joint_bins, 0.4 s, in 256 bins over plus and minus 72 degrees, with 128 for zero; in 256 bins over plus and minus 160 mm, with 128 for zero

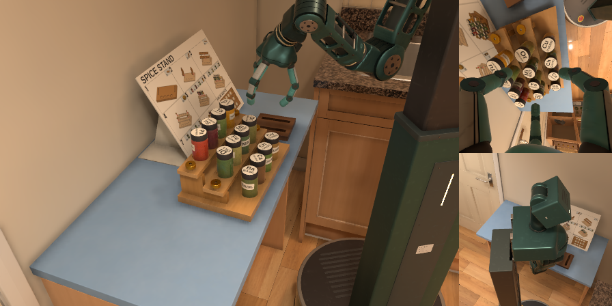R joints -105 15 116 -48 -109 -106, 61 408 229, 1 28 -96, -98 -20 -7, 89, tips 0 -53 153, 46 26 153, -45 26 153. Torso joints 829. Base. Camera -814 627 680, 81 -12 -57, -16 -99 -3

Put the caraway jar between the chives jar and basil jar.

135 126 144 130 130 109 154 128 128 128 128 128 128 128 128 128 128 128 128 128
